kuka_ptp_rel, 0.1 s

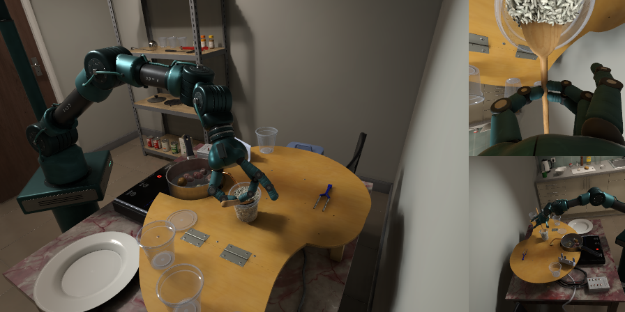R joints 37 50 56 35 39 -49, 587 -615 240, 8 -61 -79, 94 -22 27, 4, tips 0 -15 129, 35 78 145, 12 7 131, -12 8 131, -35 78 145. Camera 468 -1109 634, 19 86 -48, 97 -24 -5

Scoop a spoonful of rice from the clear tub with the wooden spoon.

PTP_REL {A1 1.04, A2 0.35, A3 -1.35, A4 -2.14, A5 2.55, A6 1.45}
GRIP(0.0)
